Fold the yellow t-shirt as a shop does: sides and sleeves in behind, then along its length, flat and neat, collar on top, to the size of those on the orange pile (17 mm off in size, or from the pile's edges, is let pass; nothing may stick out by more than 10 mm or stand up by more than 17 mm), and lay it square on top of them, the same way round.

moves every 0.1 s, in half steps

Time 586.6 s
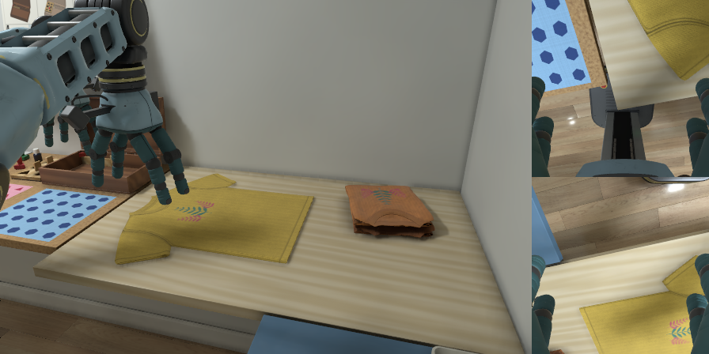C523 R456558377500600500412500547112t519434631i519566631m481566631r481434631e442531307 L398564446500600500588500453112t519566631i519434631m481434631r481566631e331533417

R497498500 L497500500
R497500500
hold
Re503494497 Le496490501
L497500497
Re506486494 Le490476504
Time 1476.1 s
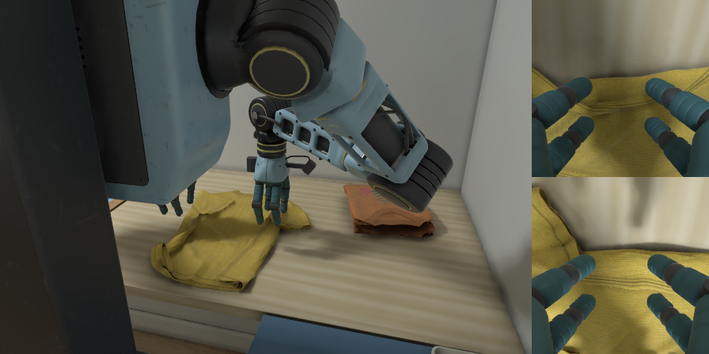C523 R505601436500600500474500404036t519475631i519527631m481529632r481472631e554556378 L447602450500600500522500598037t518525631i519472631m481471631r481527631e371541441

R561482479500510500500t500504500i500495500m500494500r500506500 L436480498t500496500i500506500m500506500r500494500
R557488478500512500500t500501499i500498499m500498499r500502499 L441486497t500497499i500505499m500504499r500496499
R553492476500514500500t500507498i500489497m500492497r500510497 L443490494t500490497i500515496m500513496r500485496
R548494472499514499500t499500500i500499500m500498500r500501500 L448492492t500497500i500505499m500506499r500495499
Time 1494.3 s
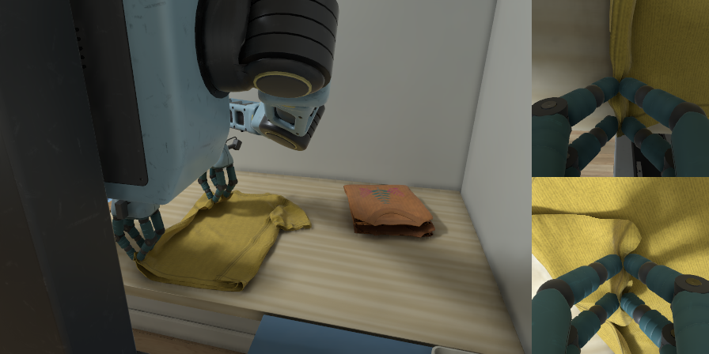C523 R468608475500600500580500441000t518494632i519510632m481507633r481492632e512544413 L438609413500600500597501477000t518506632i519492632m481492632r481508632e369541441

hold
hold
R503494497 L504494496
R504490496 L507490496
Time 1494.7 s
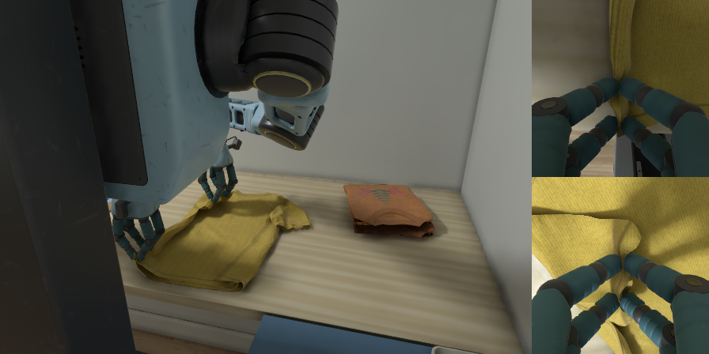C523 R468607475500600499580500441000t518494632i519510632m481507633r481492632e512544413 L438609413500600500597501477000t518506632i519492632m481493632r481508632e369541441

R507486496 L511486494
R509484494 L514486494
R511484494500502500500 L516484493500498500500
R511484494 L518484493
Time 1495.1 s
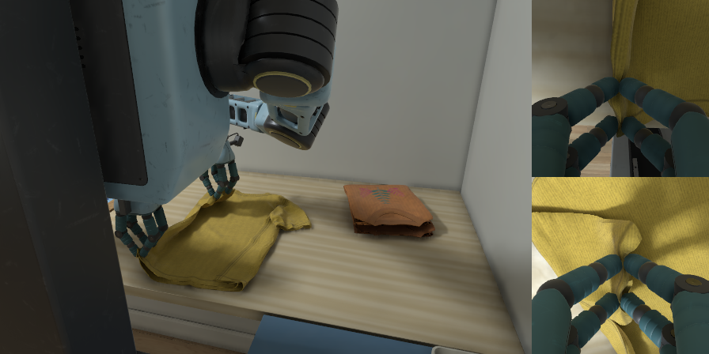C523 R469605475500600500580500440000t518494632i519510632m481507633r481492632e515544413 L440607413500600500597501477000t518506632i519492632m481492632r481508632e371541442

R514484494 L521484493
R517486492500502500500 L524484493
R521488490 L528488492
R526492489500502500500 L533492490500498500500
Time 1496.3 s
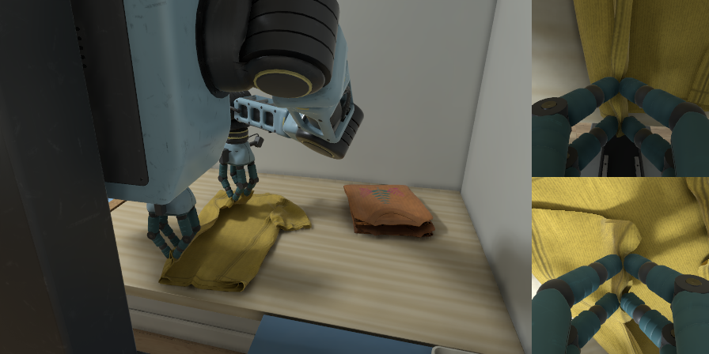C523 R482605470500600500577500436000t518494632i519510632m481507633r481492632e528547409 L458606408500600500598500479000t518506632i519492632m481493632r481508632e390546443

R518518490 L528522492500498500500
R518518490500504500500 L524520493
R514516492 L520518495
R513516493 L517516495
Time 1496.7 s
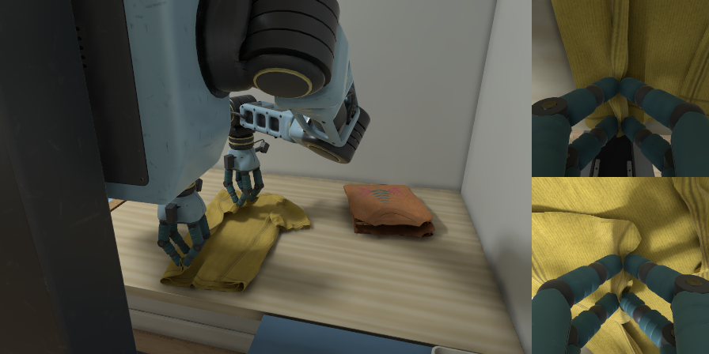C523 R485608468500600500576500435000t518494632i519510632m481507633r481492632e530548407 L462609407500600500598500480000t518506632i519492632m481493632r481508632e394548442

R509514494 L514516494
R509512494 L513514496
R506510494500502500500 L511512497
R506510494 L509512497
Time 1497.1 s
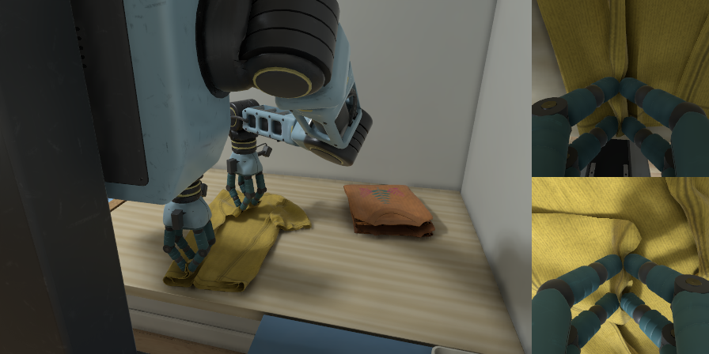C523 R487610468500600500575500434000t518494632i519510632m481507633r481492632e531549406 L464612407500600500598500480000t518506632i519492632m481493632r481508632e397550441

L506508497
hold
hold
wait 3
R499498499 L497500500
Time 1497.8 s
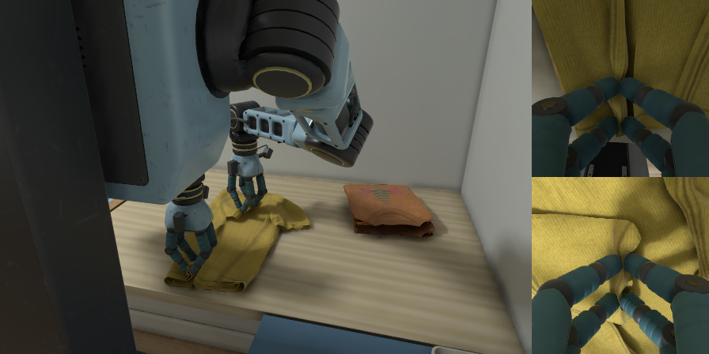C523 R487611468500600500575500434000t518495632i519510632m481507633r481492632e532549406 L465613407500600500598500480000t518506632i519492632m481493632r481508632e397550441

hold
hold
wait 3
R500502497500498500500 L499500499
R501504499 L497502497
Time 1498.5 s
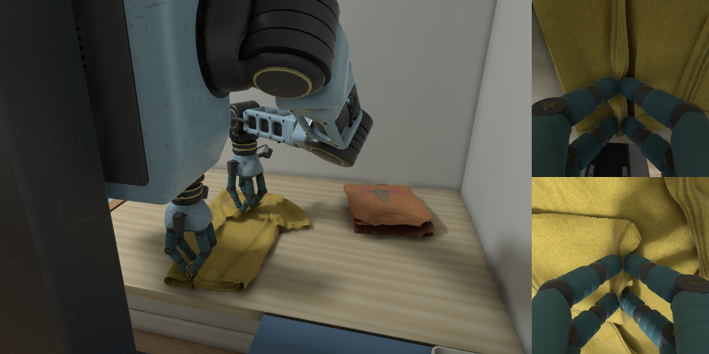C523 R487611468500600500575500434000t518494632i519510632m481507633r481492632e531549406 L465613407500600500598500480000t518506632i519492632m481493632r481508632e397550441

R503506497500494500500 L496506499
R504508496500492500500 L493508499
R504512496501490499500 L493510499
R504514496501490499500 L493510499
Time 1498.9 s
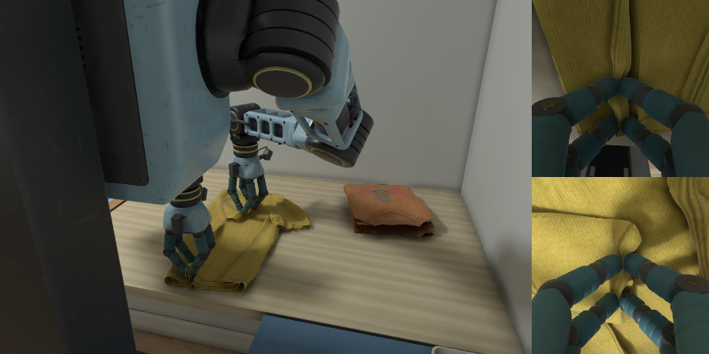C523 R488612467500600500578500437000t518494632i519510632m481507633r481492632e532549405 L464614407500600500598500480000t518506632i519492632m481493632r481508632e396550441

R503514497 L494508500
R503512497500494500500t500532477i500455463m500456461r500543463 L494506500i500544463m500544462r500459465
Rt500522486i500465476m500467475r500532476 Lt500479486i500534476m500534475r500469477
R500504497t500500496i500491493m500493493r500507493 L499502499t500499496i500509493m500509493r500492494
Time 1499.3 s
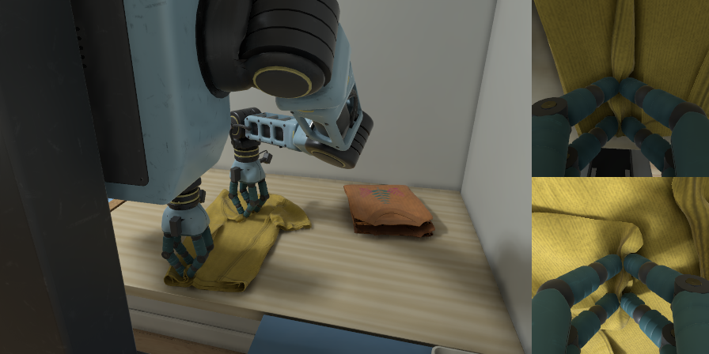C523 R488615467500600500580500440000t518494632i519510632m481507633r481492632e532550405 L463615407500600500598500480000t518506631i519492632m481492632r481508632e395550441

Rt500484499i500512498m500514498r500487498 Lt500514499i500489498m500488498r500512499
Rt500481499i500516499m500518499r500483499 Lt500516500i500485500m500484499r500515500
Rt500483501i500518501m500519501r500482501 Lt500515501i500483501m500483500r500517501
Rt500493501i500509501m500509501r500491501 Lt500506501i500491501m500492501r500508501
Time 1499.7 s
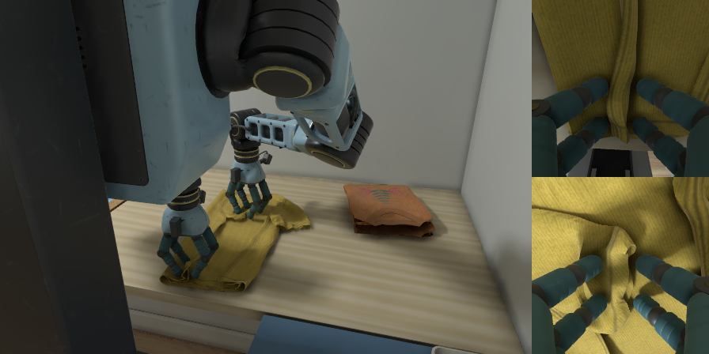C523 R488615467500600500581500441029t518477631i519522631m481522631r481478631e532550405 L463615407500600500598500480025t518522631i519481631m481480631r481520631e395550441

Rt500499500i500502500r500498500 Lt500500501i500497500m500498500r500502500
Rt500501500 Lt500499500r500499500
R501498496t500503499i500496499m500495499r500504499 L501500499t500499500
R503498494t500506499i500491498m500490497r500509498 L506500497
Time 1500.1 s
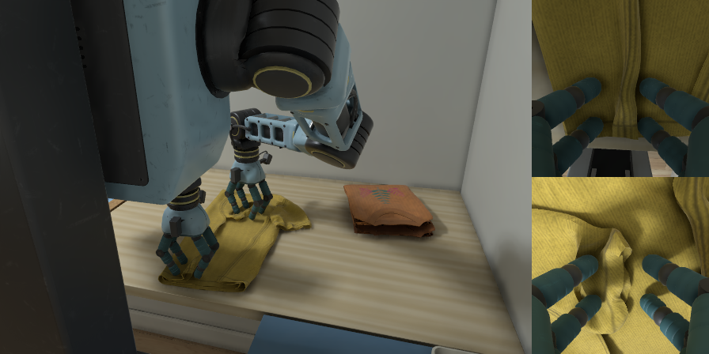C523 R488615467500600500581500441033t518475631i519525631m481525631r481476631e532550405 L463615407500600500598500480029t518522631i519478631m481478631r481523631e395550441

R506500494t500507498i500488497m500488496r500511497 L507500496
R507500493t500505499i500493498m500493498r500507498 L507500496
R507500493t500495501i500506502m500507502r500493502 L507500496
R507498493t500494502r500491503 L509500497
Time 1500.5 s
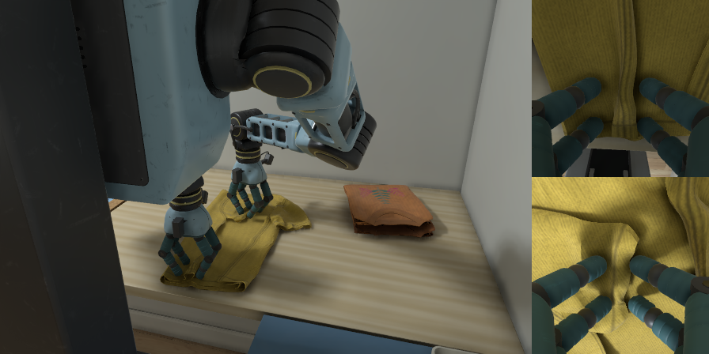C523 R489615466500600500580500441019t518481630i519516629m481516629r481484629e533550404 L464615407500600500598500480029t518522631i519478631m481478631r481522631e397551440

R507498493i500508502 L509500497
R507498493 L509500497
R506500494
R506500494 L504498499
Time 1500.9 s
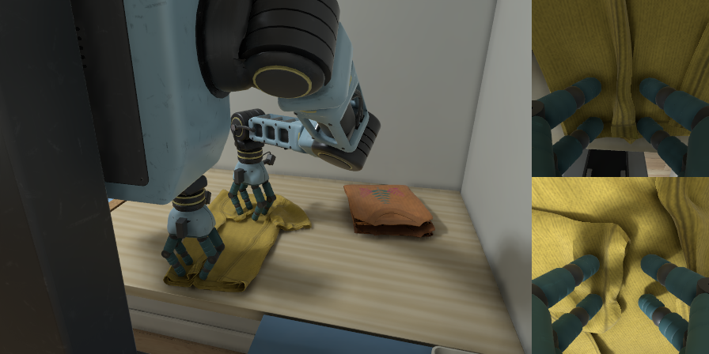C523 R490615465500600500581500441031t518476631i519524631m481523631r481476631e534550403 L466615407500600500598500480029t518522631i519478631m481478631r481522631e398551440

L503498497
R503498494
R501498496
hold
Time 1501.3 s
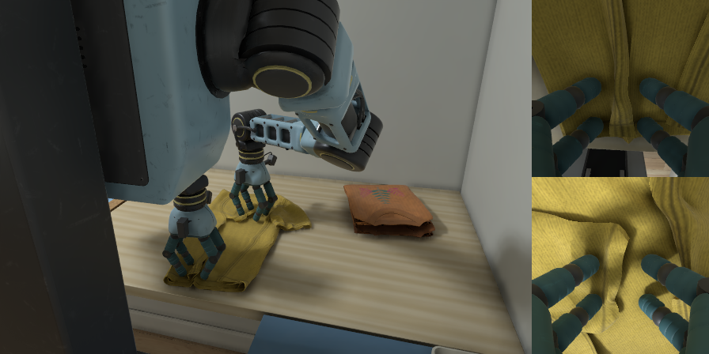C523 R491615465500600500580500441032t518476631i519524631m481523631r481476631e535550403 L466615407500600500598500480029t518522631i519478631m481478631r481522631e399551440

hold
R500494500 L499494499
R500488500t500506500i500495500m500495500r500506500 L499490499t500495500i500504500m500505500r500495500
R499484501 L497484500
R496484501t500506500i500495500m500495500r500506500 L496484499t500495500i500504500r500495500
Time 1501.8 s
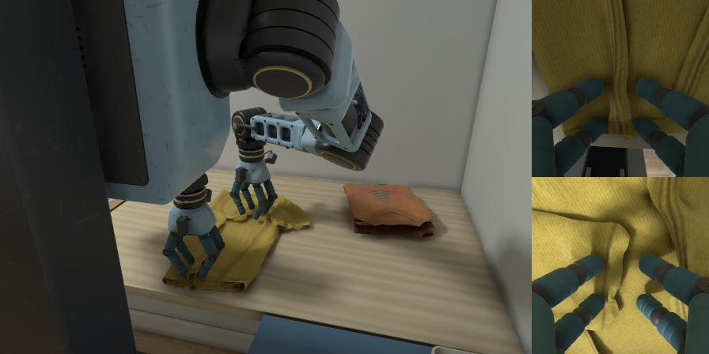C523 R491614465500600500581500441024t518480631i519521631m481520631r481480631e535550403 L466614407500600500598500480023t518519631i519480631m481481631r481519631e398551440

R493486504t500504500i500495500m500495500r500505500 L494486500t500499500i500502500m500501500r500499500
R490490504t500506498i500491497m500491497r500510497 L492492500t500494498i500508498m500508498r500491498
R490496504t500517493i500476489m500476489r500525488 L492498500t500499500i500502500m500502500r500499500
R490502504t500499500i500500501m500500501r500499500 L492504500t500495499i500507498m500507498r500492498
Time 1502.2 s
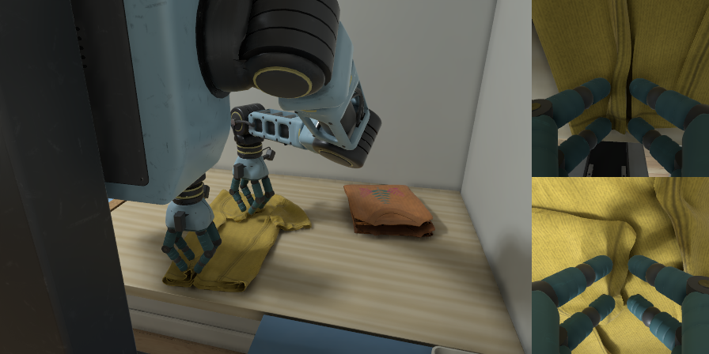C523 R490612466500600500581500441004t518490629i519510628m481509628r481492628e534549404 L465612407500600500598500480013t518514630i519485630m481486630r481514630e397550441

R491508503t500495502i500506503m500506503 L494510500t500502501i500499501m500498501r500502501
R494512503 L496514499
R497514500t500497501r500495502 L499514499
R499512499 L499512499
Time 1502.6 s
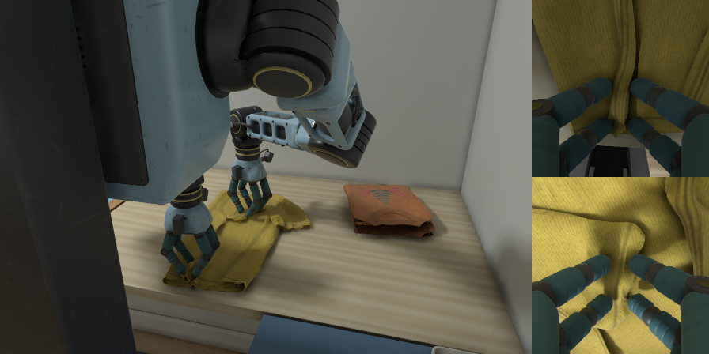C523 R489614467500600500580500441014t518485631i519515631m481514631r481485631e533549405 L464614407500600500598500480015t518516631i519485631m481485631r481515631e397550441

R500510497 L499508499
Rt500494500i500507500m500507500r500494500 L499506499t500506500i500494500m500494500r500506500
Rt500493500m500508500r500493500 Lt500513500i500486500m500487500r500514500
R501500496i500506500 L497502500
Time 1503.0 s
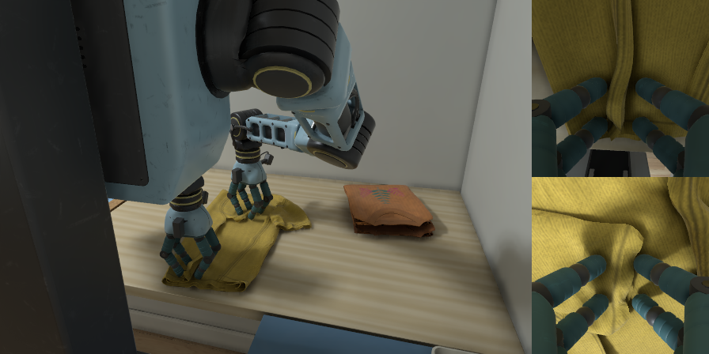C523 R489615467500600500580500441020t518482631i519518631m481518631r481482631e532550405 L464616407500600500598500480021t518519631i519482631m481482631r481518631e397551440

R504500496 L494500500m500490500
R506500494 L492500500m500493500
R506498494 L492500500i500497500m500495500
R503498494 L492500500i500499500
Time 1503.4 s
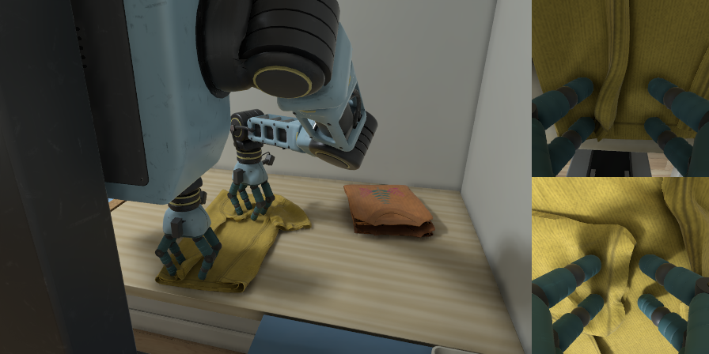C523 R490616466500600500580500441029t518478631i519522631m481523631r481478631e533550404 L463616407500600500598500480041t518529631i519471631m481470631r481529631e396551440

R503498494 L492500500
L490498498
L492498500
L492500500m500500501
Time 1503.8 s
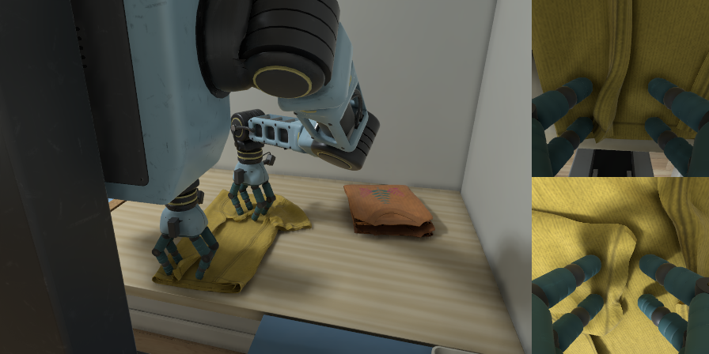C523 R490615466500600500581500441029t518478631i519522631m481523631r481477631e534550404 L462616407500600500598500480042t518529631i519471631m481469631r481529631e394550441

Lm500501500
L496500499m500502500
Lm500502500
Lm500502500
Lm500502500
hold
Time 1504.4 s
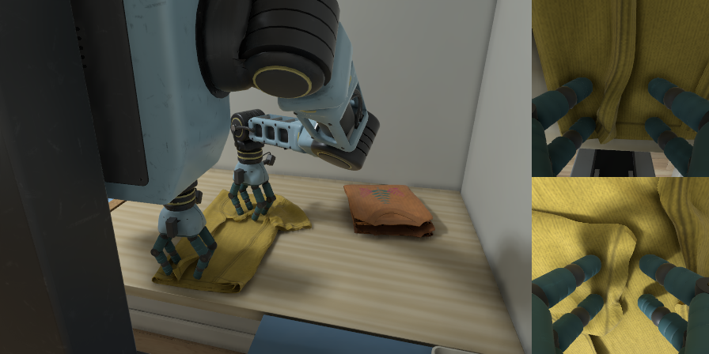C523 R490615466500600500580500441029t518478631i519522631m481523631r481477631e534550404 L461616408500600500598500480042t518529631i519471631m481471631r481529631e393550441

hold
R501484499m500499500r500501500 L499488499
R503470497 L499478499
R503460497 L499468499
R506458494500502500500 L499466499m500499500
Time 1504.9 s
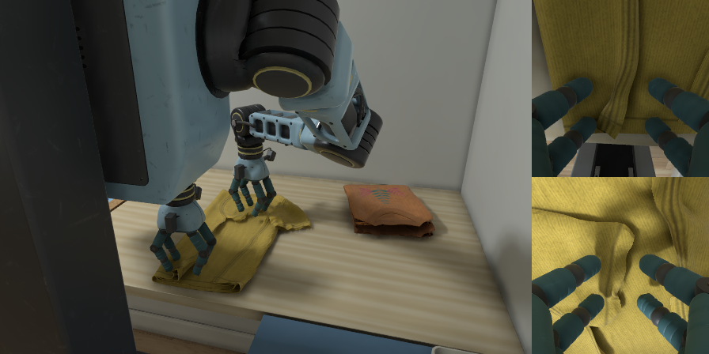C523 R491612466500600500581500441029t518478631i519522631m481522631r481478631e535549404 L461613408500600500598500480042t518529631i519471631m481471631r481529631e393549441

R513462490500506500500 L492466500
R524464482500510500500 L484470504501498501500t500495500i500504500m500505500r500495500
R544468471500514500500 L470472510500496500500m500505500
R564470460500516500500e557500461 L453476515500494500500t500495500i500505500m500505500r500495500
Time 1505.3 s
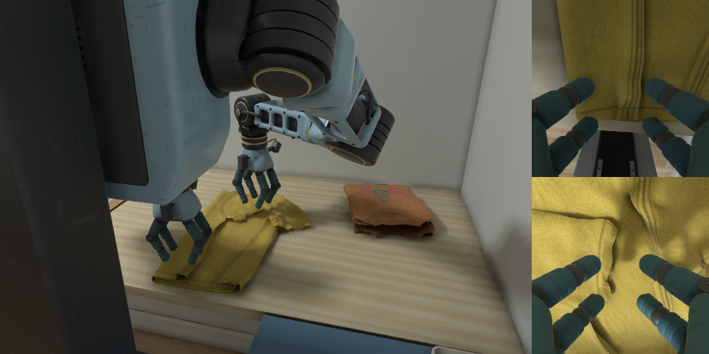C523 R494605463500600500577500437029t518478631i519522631m481522631r481478631e541548402 L459607409500600500598500481036t518525631i519473631m481474631r481526631e391547443

R583472450499518501500e570500446 L433478521500494500500t500496500i500504500m500505500r500495500
R593476440497518500500 L422482526501494501500i500504500
R594482439499520499500 L419486529501494501500t500494498i500509498m500509497r500490497
R590486440499524499500 L423490530501494501500t500499500i500502500m500501500r500499500
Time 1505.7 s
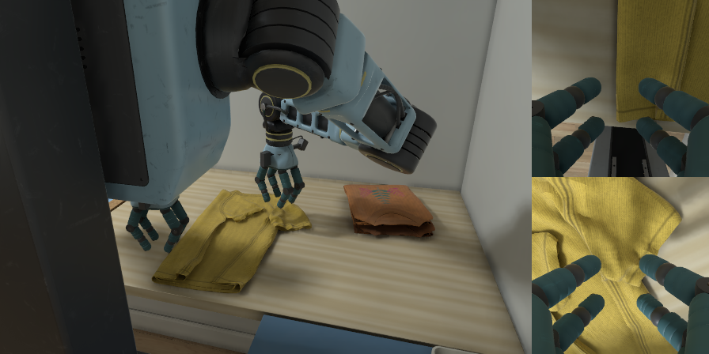C523 R507601455500600500571501430029t518478631i519522631m481522631r481478631e553547391 L448604413500600501599500484028t518522631i519477631m481479631r481522631e377542443

R583492444499526499500 L429492530499494501500
R577492447497524500500 L436494529499494501500i500498501r500503501
R570494451497522500500 L443494528499494501500e435464482
R563494455500520500500 L450496526501494501500e444466482
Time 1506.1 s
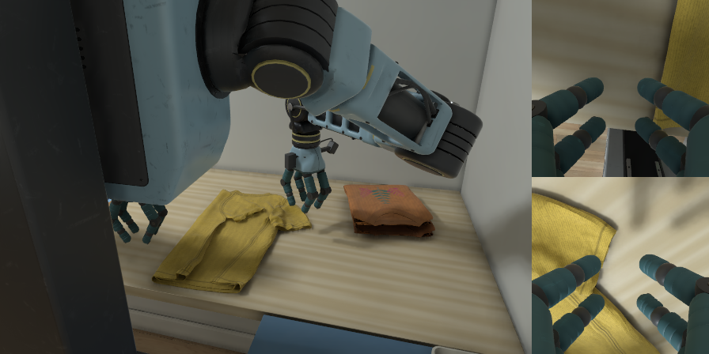C523 R523600445500600500559500419029t518478631i519522631m481522631r481478631e563544379 L435603419500600500599500488025t518521631i519479631m481480631r481521631e363536440

R553496462500518500500 L456498524501494501500
R546498467500516500500 L463498519
R538500471499514499500 L467500518500496500500
R531500475499510499500 L473498515
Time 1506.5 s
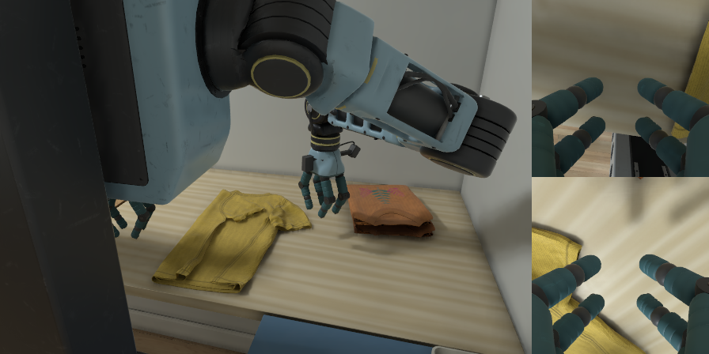C523 R531599439500600501551501414029t518478631i519522631m481522631r481478631e568540371 L429602422500600500600500491026t518521631i519479631m481479631r481521631e355532437

R520500483499506499500
R509498492 L491498503
L497500500
hold
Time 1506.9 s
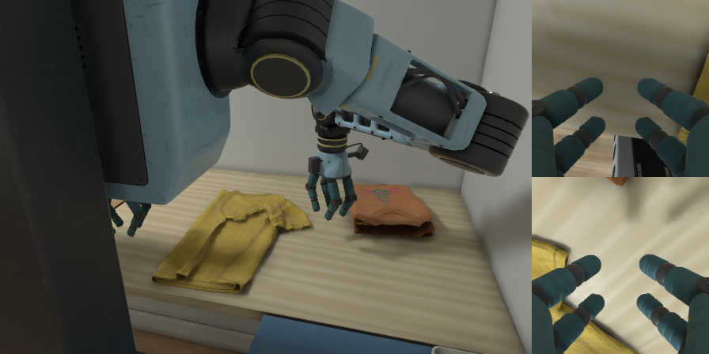C523 R534599437500600500548500412029t518478631i519522631m481522631r481478631e569539369 L426602424500600500600500492026t518521631i519479631m481479631r481521631e353530435

hold
R491500506500502500500i500499500m500499500r500501500
R483500514500504500500t500504499i500494498m500494498r500507498
R474500522500506500500t501500500i500499500m500499500r500501500
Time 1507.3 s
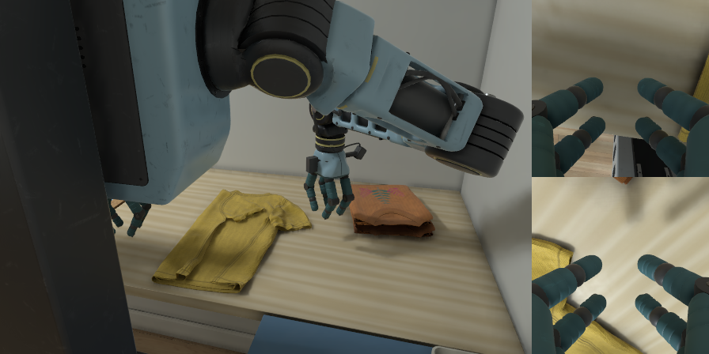C523 R533599438500600500547500412027t518478631i519521631m481520631r481480631e568540370 L426602424500600500600500492026t518521631i519479631m481479631r481521631e353530435

R467502527500508500500t500504499i500494498m500494498r500506498
R463506531500510500500t500499501i500502501m500502501r500497501
R460508534500512500500i500502501
R460512534500514500500
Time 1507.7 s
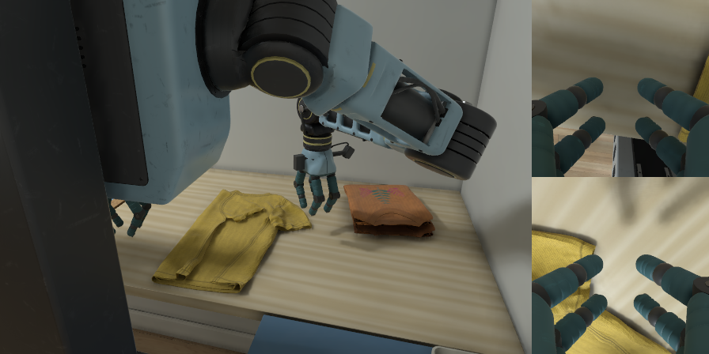C523 R527600443500600499542499409024t519479631i519520631m481519631r481481631e564543377 L426602424500600500600500492026t518521631i519479631m481479631r481521631e353530435

R463516534503514500500
R467520529503514500500
R471522525503514500500
R479526518500514500500
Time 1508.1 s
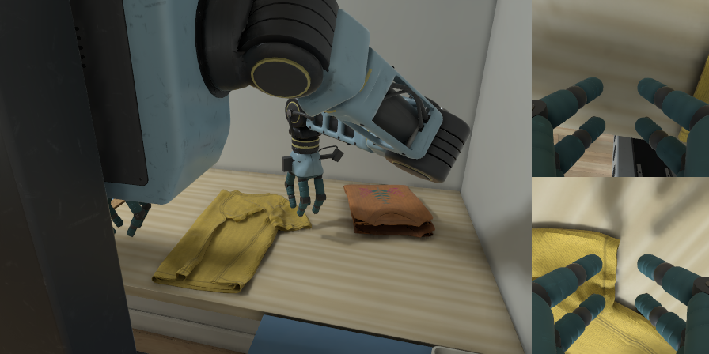C523 R521604449500600500533500406026t519479631i519521631m481520631r481479631e559547382 L426602424500600500600500492026t518521631i519479631m481479631r481521631e353530435

R483528514500512500500
R490530510500510500500
R491526506501508499500
R496516501
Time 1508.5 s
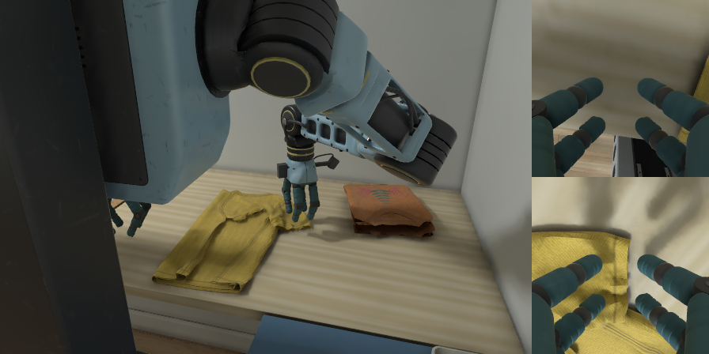C523 R519609451500600499528499404026t519479631i519521631m481521631r481479631e556549385 L426602424500600500600500492026t518521631i519479631m481479631r481521631e353530435

hold
hold
hold
R500502497
R500506497
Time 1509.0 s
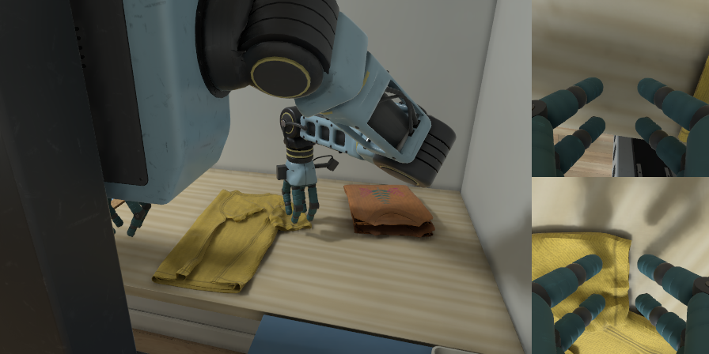C523 R519610451501600500527500404026t519479631i519521631m481521631r481479631e556549385 L426602424500600500600500492026t518521631i519479631m481479631r481521631e353530435

R501508496
R503510497
R503512497
R503516497
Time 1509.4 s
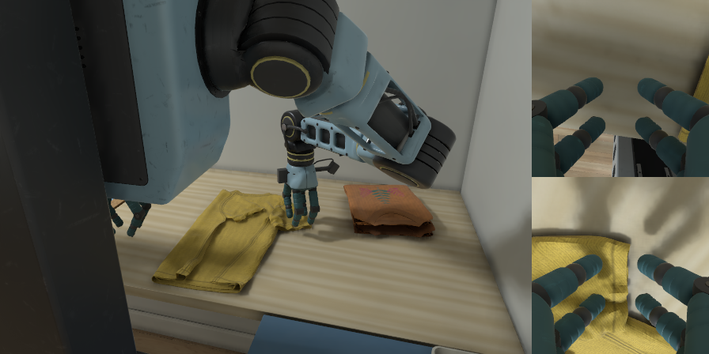C523 R519612451500600500527500404026t519479631i519521631m481521631r481479631e556550384 L426602424500600500600500492026t518521631i519479631m481479631r481521631e353530435

R500518497
R500518497
R499516499
R499514499
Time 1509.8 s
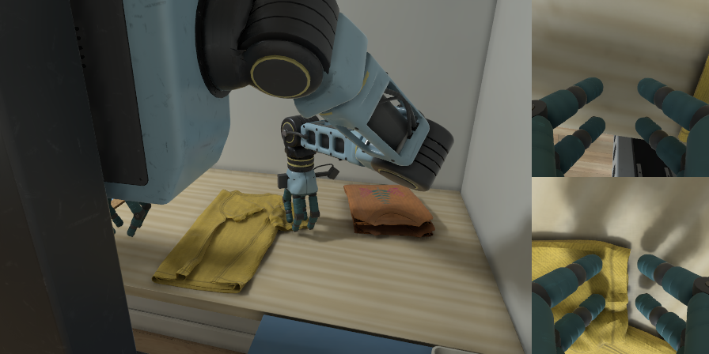C523 R519615451500600500527500404026t519479631i519521631m481521631r481479631e555551384 L426602424500600500600500492026t518521631i519479631m481479631r481521631e353530435

R500510497
R500508497t500506500i500495500m500495500r500505500
R500504500
R500502503t500506500i500495500m500495500r500505500
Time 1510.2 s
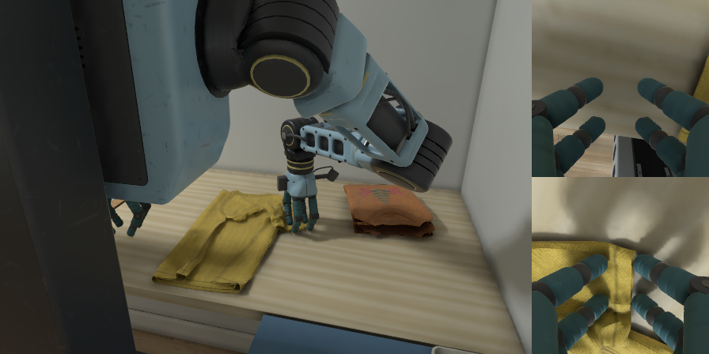C523 R519616451500600500527500404018t519484631i519517631m481517631r481483631e555551384 L426602424500600500600500492026t518521631i519479631m481479631r481521631e353530435

R499502504t500506500i500495500m500495500r500505500
R499502504t500506500i500495500m500495500r500505500
R499502504t500506500i500495500m500495500r500505500
R499502504t500506500i500495500m500495500r500505500
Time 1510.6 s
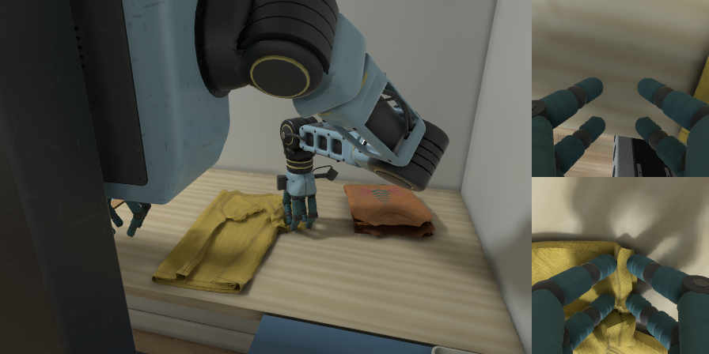C523 R519616453501600500527500404006t519490631i519512631m481512631r481488631e554551385 L426602424500600500600500492026t518521631i519479631m481479631r481521631e353530435

R499502504t500506500i500495500m500495500r500505500
R499502504t500506500i500494500m500495500r500505500
Rt500506500i500494500m500494500r500505500
R499502501t500501499i500495499m500494500r500505500
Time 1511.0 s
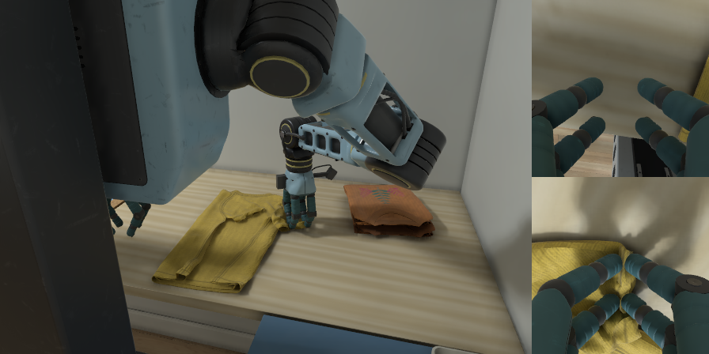C523 R519616454501600500527500404000t519495632i519511633m481508632r481492632e553551386 L426602424500600500600500492026t518521631i519479631m481479631r481521631e353530435

Ri500497499m500493500r500506500
Rm500494499r500507499
R500504500t500507497i500489495m500488494r500510495
Rt500519490i500473484m500472482r500527483
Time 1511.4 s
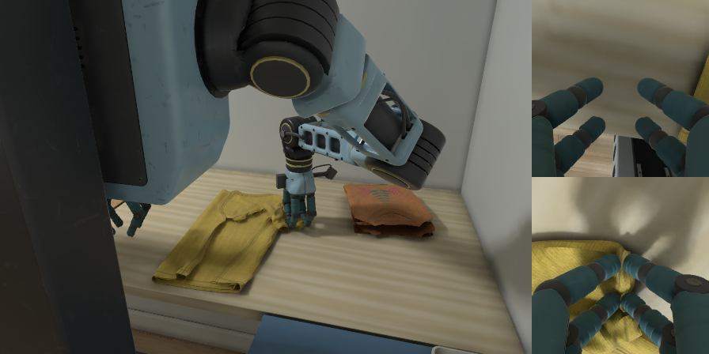C523 R519616454500600500527500404000t519493632i519509632m481508633r481492633e553551386 L426602424500600500600500492026t518521631i519479631m481479631r481521631e353530435

Rt500528482i500460470m500459467r500539468
R501502499t500531478i500457464m500456461r500543463
R501492499
R504482499
R504472501500498500500
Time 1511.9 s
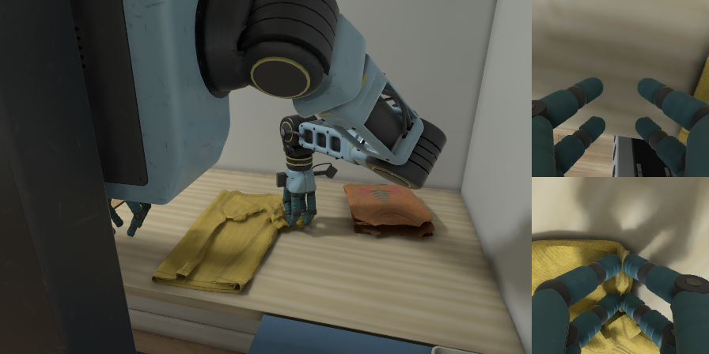C523 R519615454500600500527500404000t519494631i519509632m481507632r481493632e553551386 L426602424500600500600500492026t518521631i519479631m481479631r481521631e353530435

R503466503500496500500
R500464508500490500500
R498464513500486500500
R497462520500480500500
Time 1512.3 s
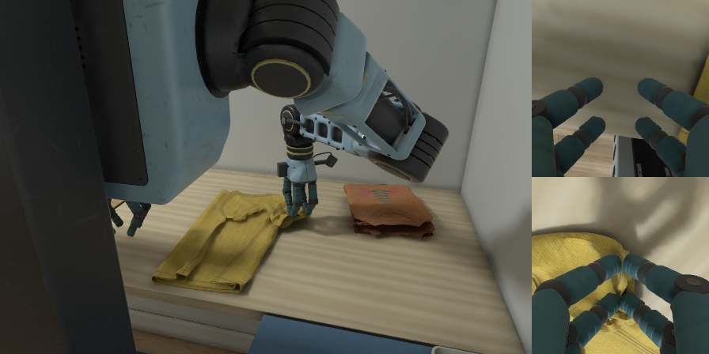C523 R519609456500600500533500406000t519494631i519509632m481507632r481493632e554549388 L426602424500600500600500492026t518521631i519479631m481479631r481521631e353530435

R496460524500478500500
R494460525500474500500
R490460524500472500500
R487462521500470500500
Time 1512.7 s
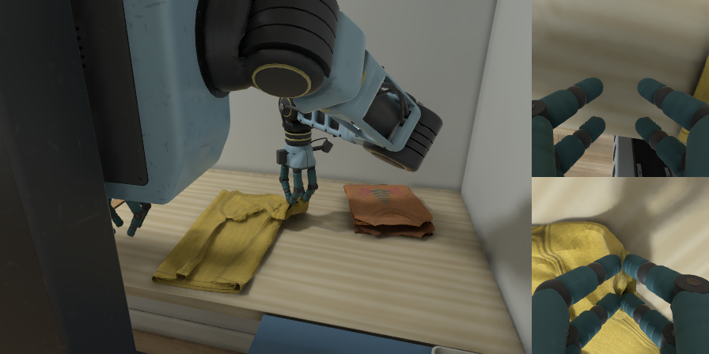C523 R518603460500600500545500411000t519494631i519509632m481507632r481493632e553546392 L426602424500600500600500492026t518521631i519479631m481479631r481521631e353530435

R481462518501468501500
R480466517501468501500
R476468515500468500500
R474474514500468500500
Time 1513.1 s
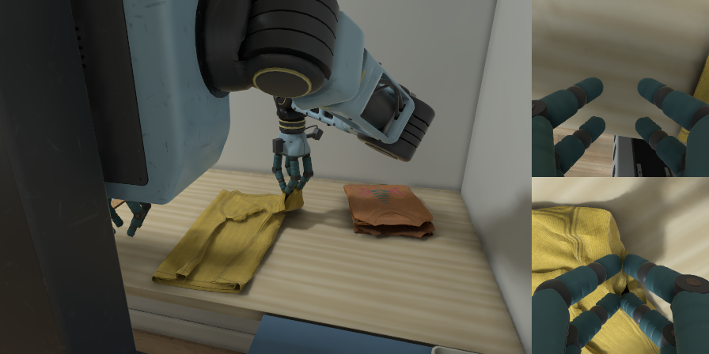C523 R514596464500600500563500423000t519494631i519509632m481507632r481493632e552543396 L426602424500600500600500492026t518521631i519479631m481479631r481521631e353530435

R473476512500468500500
R472478511500468500500
R473480510500468500500
R474484508500472500500
